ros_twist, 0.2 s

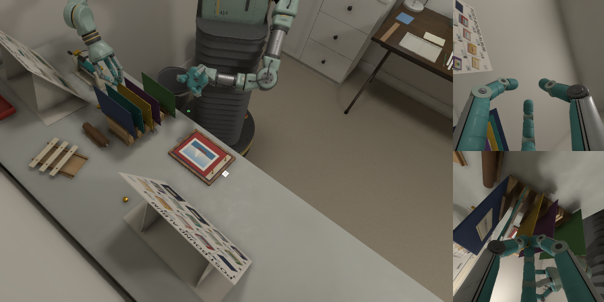R 448 -435 179, 37 45 -81, -79 62 -1, 0, tips 0 -7 146, 5 4 145, -5 5 146. L 490 -154 251, 81 -15 57, -40 57 72, 40, tips 0 28 147, 24 -14 146, -24 -14 147. Base. Camera 1271 -106 968, -56 10 -82, -1 99 12

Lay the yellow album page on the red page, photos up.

right_twist: {linear: {x: 0.002, y: 0.000, z: 0.022}, angular: {x: 0.00, y: 0.00, z: 0.00}}
right_gripper: {position: 0.034}
right_thumb: {thumb_x: 0.000, thumb_y: 0.000, thumb_z: 0.000}
right_index: {index_x: 0.007, index_y: 0.002, index_z: 0.002}
right_middle: {middle_x: 0.000, middle_y: 0.000, middle_z: 0.000}
left_twist: {linear: {x: 0.000, y: 0.000, z: 0.000}, angular: {x: 0.00, y: 0.00, z: 0.00}}
left_gripper: {position: 0.040}
left_thumb: {thumb_x: 0.000, thumb_y: 0.000, thumb_z: 0.000}
left_index: {index_x: 0.000, index_y: 0.000, index_z: 0.000}
left_middle: {middle_x: 0.000, middle_y: 0.000, middle_z: 0.000}
cmd_vel: {linear: {x: 0.000, y: 0.000}, angular: {z: 0.00}}
